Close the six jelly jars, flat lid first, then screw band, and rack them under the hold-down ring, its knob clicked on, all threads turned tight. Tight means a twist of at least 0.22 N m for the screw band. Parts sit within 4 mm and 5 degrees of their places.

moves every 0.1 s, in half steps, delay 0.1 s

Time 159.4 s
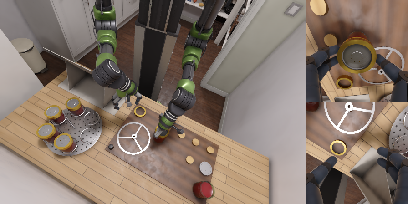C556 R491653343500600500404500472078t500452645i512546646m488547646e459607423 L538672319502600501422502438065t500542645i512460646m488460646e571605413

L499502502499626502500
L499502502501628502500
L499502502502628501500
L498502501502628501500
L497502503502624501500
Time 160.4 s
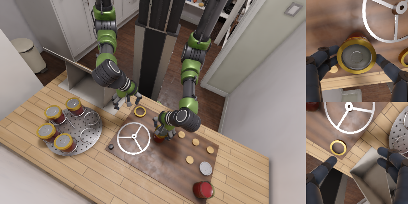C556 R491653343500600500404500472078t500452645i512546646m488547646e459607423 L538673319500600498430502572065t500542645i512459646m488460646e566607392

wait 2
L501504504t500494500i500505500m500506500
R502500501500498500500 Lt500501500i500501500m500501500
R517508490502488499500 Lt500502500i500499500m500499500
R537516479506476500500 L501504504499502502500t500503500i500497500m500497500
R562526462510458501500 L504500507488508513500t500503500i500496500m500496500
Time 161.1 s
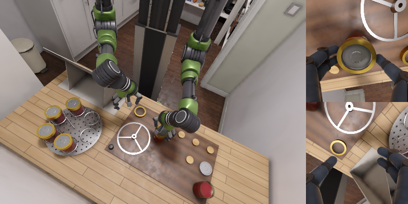C556 R493653342500600501405500469078t500452645i512546646m488547646e460607420 L538673319500600498431502573069t500544645i512458646m488458646e566607392

R581534451512446501500 L510496509476518529500t500507500i500493500m500493500
R595538444510436501500 L516500510460526549500t500505500i500495500
R606538443508434500500 L518510511449530567500
R612534445502430499500 L518522511443530582500m500499500
R616532446496428499500 L514532510442528588500
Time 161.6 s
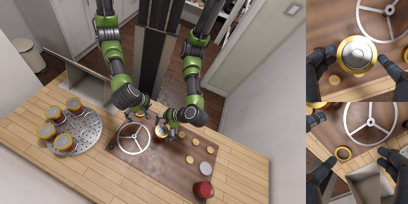C556 R510661332498600508425503434078t500452645i512546646m488547646e470602395 L539674320470593479442500582081t500549645i512451646m488451647e565606403

R615526450493424496500 L511538505446524587500
R610522452491422494500 L508540502451520582500
R595516461492424492500 L504538501458516574500
R578516469494434492500 L502532501465512563500
R555520481495452495500 L501526502475510549500
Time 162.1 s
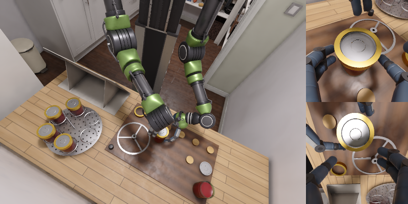C556 R532666321498600502469501405078t500452645i512546646m488547646e487589375 L540681320421548462456500590081t500550645i512451646m488451647e566607391

R531524492497470495500 L499520502482508539500
R513528499 L499516504487506527500
R501526502 L497512503491504520500
R497518503 L497506503495504511500
R498508501
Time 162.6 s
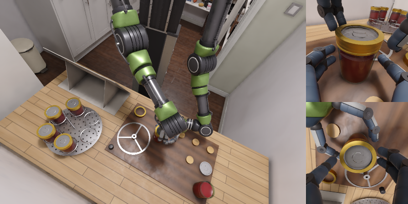C556 R538672319500600500487500401078t500452645i512546646m488547646e493583369 L540685320411522461460500592081t500550645i512451646m488451647e574605374

L499498502499502502500
hold
hold
hold
hold
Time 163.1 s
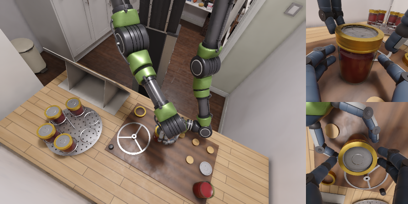C556 R538672319500600500486500401078t500452645i512546646m488547646e493583369 L540685320410520462461500592081t500550645i512451646m488451647e575604372

hold
L497498503
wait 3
Rt500504500i500496500m500495500 Lt500495500i500504500m500504500
R498500506t500507500i500494500m500494500 Lt500488500i500512500m500512500
Rt500508500i500494500m500494500 L499498502i500512500m500512500
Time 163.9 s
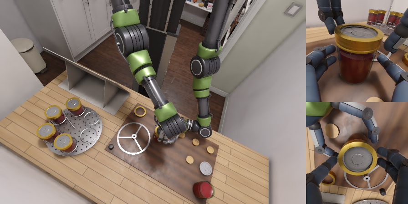C556 R538672319500600500486500401071t500455645i512544646m488543646e493583369 L540685320410520462461500592072t500545645i512456647m488455647e575605373

Rt500503500i500497500m500499500 Lt500496500i500503500m500503500
R499498504500498500500t500503500i500497500m500497500 L501496504500498500500t500493500i500504500m500504500
R499498504500504500500t500514498i500489499m500488499 Lt500488499i500508499m500507499
R499498504500530500500t500525494i500480497m500479497 L499496504500490500500m500508499
R499500504500564500500t500529492i500476496m500476496 L497498503500484500500t500487498i500511499m500511499
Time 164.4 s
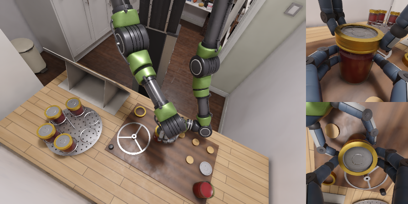C556 R538673319500600500479500402064t500461645i512541646m488542646e493584370 L540684320411520460459499591065t500540645i512459646m488459647e574605374

R498500501500596500500t500527493 L497498505498474499500i500511499
R497502503500616500500t500528493i500474496m500474496 L496498507498468499500
R497502503500626500500 L496498509500464500500
R499502504500630500500 L496498509500464500500
R499502502499630498500 L496498507500464500500
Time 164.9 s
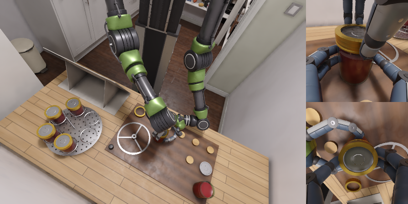C556 R538673319499600500419499441063t500461645i512541646m488542646e483594381 L540684321420521443442500581064t500540645i512459647m488459647e568607387

R498502501499632498500 L497498505500464500500
R498502501499632498500 L497498505500462500500
R498502501499628498500 L497498505498464499500
R499502502499614498500 L497498505498468499500
R499502502498594499500 L497498503498474499500
